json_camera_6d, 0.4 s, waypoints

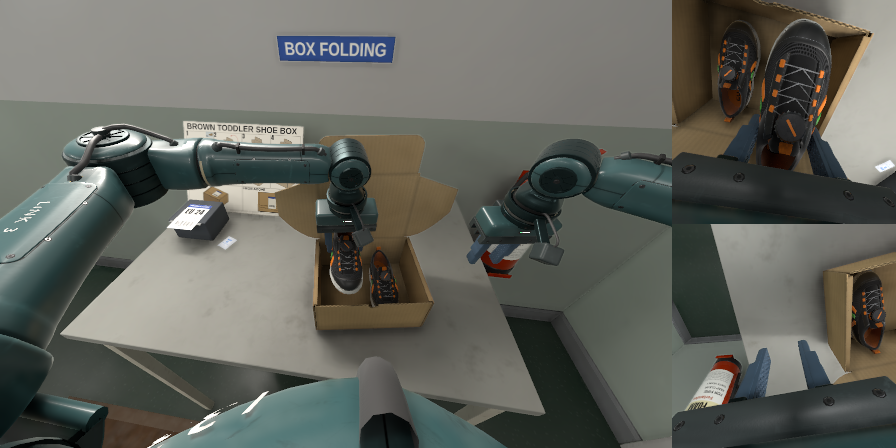R 293 64 462, -1 65 76, -100 1 -2, 36. L 19 47 513, 0 66 75, -100 3 -2, 55. Base. Head 9 41. Camera 527, 0 -75 -66
{"right": {"position": [0.293, 0.064, 0.462], "rotation": [0.021, 0.757, -0.653, -1.000, 0.009, -0.022], "gripper": 0.036}, "left": {"position": [0.019, 0.047, 0.513], "rotation": [0.040, 0.753, -0.657, -0.999, 0.032, -0.025], "gripper": 0.055}, "base": [0.000, 0.000, 0.000], "head": [0.151, 0.720]}

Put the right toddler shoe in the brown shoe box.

{"right": {"position": [0.293, 0.064, 0.462], "rotation": [0.022, 0.757, -0.653, -1.000, 0.009, -0.022], "gripper": 0.036}, "left": {"position": [0.019, 0.090, 0.559], "rotation": [0.041, 0.752, -0.657, -0.999, 0.032, -0.025], "gripper": 0.049}, "base": [0.000, 0.000, 0.000], "head": [0.150, 0.719]}
